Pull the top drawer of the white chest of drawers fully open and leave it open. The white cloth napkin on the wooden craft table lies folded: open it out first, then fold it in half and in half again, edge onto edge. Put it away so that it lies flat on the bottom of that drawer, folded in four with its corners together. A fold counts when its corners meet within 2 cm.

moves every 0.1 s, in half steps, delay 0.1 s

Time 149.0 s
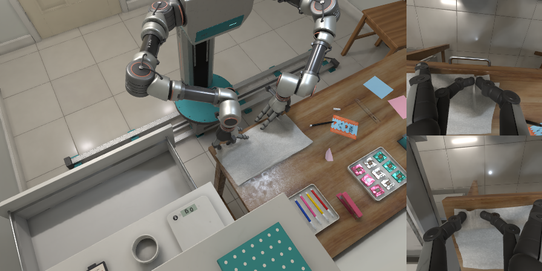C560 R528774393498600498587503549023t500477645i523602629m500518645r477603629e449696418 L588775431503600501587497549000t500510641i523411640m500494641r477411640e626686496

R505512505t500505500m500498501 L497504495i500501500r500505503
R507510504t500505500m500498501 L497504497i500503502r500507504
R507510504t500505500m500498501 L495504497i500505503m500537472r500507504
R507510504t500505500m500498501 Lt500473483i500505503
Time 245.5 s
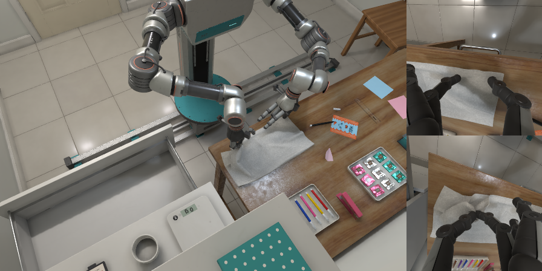C560 R542763389517599499561490579000t500496645i523577645m500509648r477578645e452689418 L590770426486598485586519547051t500535645i523397629m500467647r477398629e635733506

L450484519475506486500
L446496518473508483500
L444500517473508483500
L444500517471508485500
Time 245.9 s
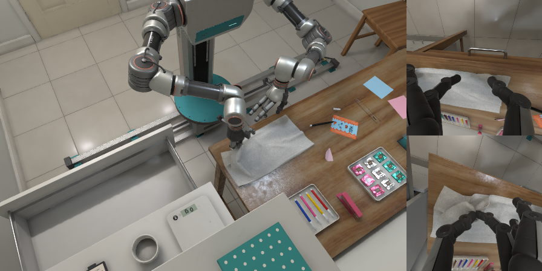C560 R542763389517599499561490579000t500496645i523577645m500509648r477578645e452689418 L581765429496595469590517540050t500535645i523397629m500467647r477398629e636732507

L444500517471508485500
L445500515471506483500
L440502510471506483500
L432504500471508483500e459518475
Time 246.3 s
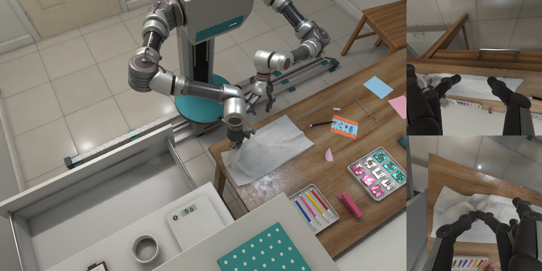C560 R542763389517599499561490579000t500496645i523577645m500509648r477578645e452689418 L569765432506586449594513532050t500535645i523397629m500467647r477398629e634733505

L427508488473508483500
L423512477475506486500
L427514472479506486500
L433512469482506489500
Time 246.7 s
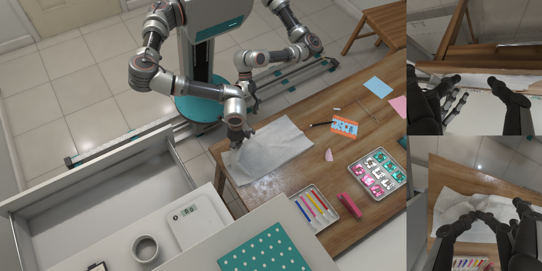C560 R542763389517599499561490579000t500496645i523577645m500509648r477578645e453689418 L553767429513572432597506525050t500535645i523397629m500467647r477398629e623736499

L443512472484504490500
L453510474485504492500
L460508478489504495500e465496483
L469508484493502496500e470496486
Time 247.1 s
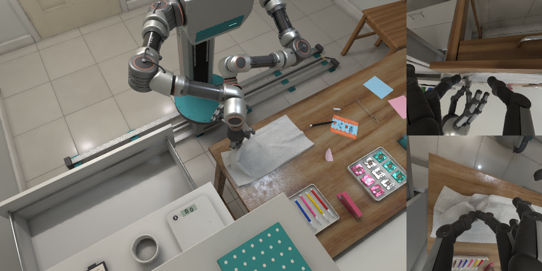C560 R542763389517599499561490579000t500496645i523577645m500509648r477578645e453689418 L540769422516562423598501521050t500535645i523397629m500467647r477398629e611738493

L480504489495502497500
hold
hold
hold
